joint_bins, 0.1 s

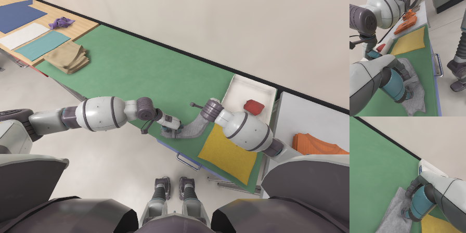R joints 23 44 -47 125 0 -96 87, 493 -221 827, 3 -2 -100, 82 -57 3, 38, tips 21 26 153, 30 85 154, 6 85 154. L joints 56 49 -86 124 62 -46 -20, 363 16 828, -1 -2 -100, 2 100 -2, 31, tips 21 -32 153, 30 -84 154, 6 -84 155. Torso joints 554. Base. Head 0 63. Camera 110 0 1514, 45 0 -89, 0 -100 0

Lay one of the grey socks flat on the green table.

128 128 128 128 128 128 128 114 128 128 128 128 128 128 128 128 128 128 129 128 128 128 128 128 79 128 128 128 128 127 128 128 127 128 128 128 128 128 128 128
